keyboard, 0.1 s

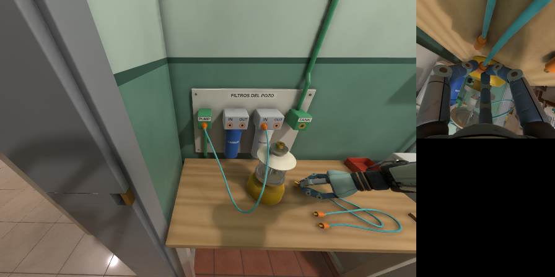R 380 472 346, -66 66 36, -49 -1 -87, 10, tips 0 -23 146, 5 5 145, -9 5 147. Base. Camera 523, 0 57 82, 100 0 0

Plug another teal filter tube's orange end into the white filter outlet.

> d3 r1 w15 q1 j1 x10
